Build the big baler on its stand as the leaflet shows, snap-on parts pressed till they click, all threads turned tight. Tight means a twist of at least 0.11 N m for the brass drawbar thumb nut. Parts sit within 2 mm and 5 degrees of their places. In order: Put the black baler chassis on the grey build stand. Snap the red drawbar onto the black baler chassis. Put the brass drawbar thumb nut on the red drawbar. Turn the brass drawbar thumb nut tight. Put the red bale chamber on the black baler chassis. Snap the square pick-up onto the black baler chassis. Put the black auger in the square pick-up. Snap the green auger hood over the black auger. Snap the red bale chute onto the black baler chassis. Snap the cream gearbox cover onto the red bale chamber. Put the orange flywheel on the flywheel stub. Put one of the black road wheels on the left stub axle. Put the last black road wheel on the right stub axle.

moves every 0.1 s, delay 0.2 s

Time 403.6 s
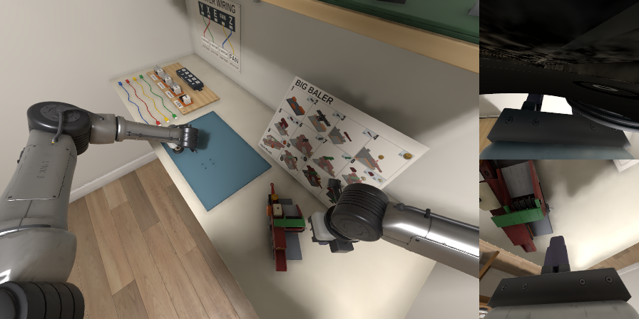C554 R551622277500600500600500500000e607546225 L420643385431550553439500421044e396574323 E534554

hold
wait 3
L500492500
L501480498500500500500
L508467492499499497500
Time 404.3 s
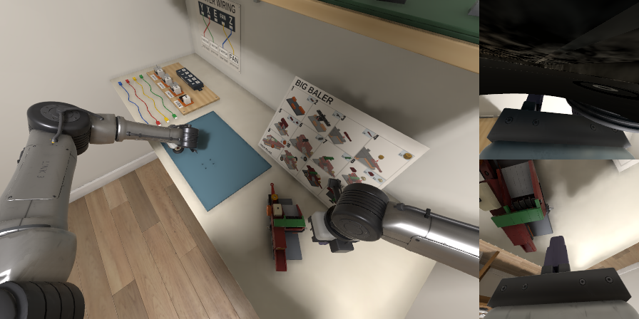C554 R551622277500600500600500500000e607546225 L420642385431550553439500421044e395574323 E534554

L516461483498498493500
L528467470496497487500
L537478458494495481500e491489495
L543488452492493476500e497492498
